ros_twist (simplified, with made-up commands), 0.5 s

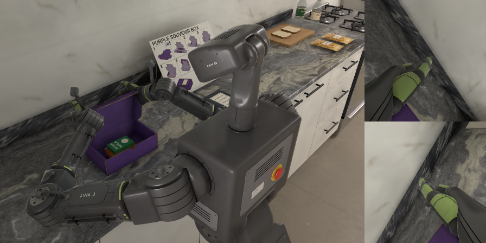R 630 -54 1097, 57 80 -20, 66 -59 -47, 0, tips 64 95 80, 23 81 105, 4 84 111, -13 78 106, -31 69 91. L 638 40 1096, 49 -85 -20, -72 -52 46, 0, tips 64 -95 80, 23 -80 105, 4 -84 111, -13 -78 106, -31 -69 91. Base. Camera -331 567 1759, 57 -59 -57, -72 -70 0

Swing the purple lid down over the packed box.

right_twist: {linear: {x: -0.071, y: -0.001, z: -0.019}, angular: {x: 0.03, y: -0.37, z: 0.13}}
right_gripper: {position: 0.000}
right_thumb: {thumb_x: 0.000, thumb_y: 0.000, thumb_z: 0.000}
right_index: {index_x: 0.000, index_y: 0.000, index_z: 0.000}
right_middle: {middle_x: 0.000, middle_y: 0.000, middle_z: 0.000}
right_ring: {ring_x: 0.000, ring_y: 0.000, ring_z: 0.000}
right_little: {little_x: -0.002, little_y: -0.003, little_z: 0.000}
left_twist: {linear: {x: -0.070, y: 0.008, z: -0.018}, angular: {x: -0.06, y: -0.38, z: -0.13}}
left_gripper: {position: 0.000}
left_thumb: {thumb_x: -0.002, thumb_y: -0.002, thumb_z: 0.000}
left_index: {index_x: 0.000, index_y: 0.000, index_z: 0.000}
left_middle: {middle_x: 0.000, middle_y: 0.000, middle_z: 0.000}
left_ring: {ring_x: 0.000, ring_y: 0.000, ring_z: 0.000}
left_little: {little_x: 0.000, little_y: 0.001, little_z: -0.003}
cmd_vel: {linear: {x: 0.000, y: 0.000}, angular: {z: 0.000}}
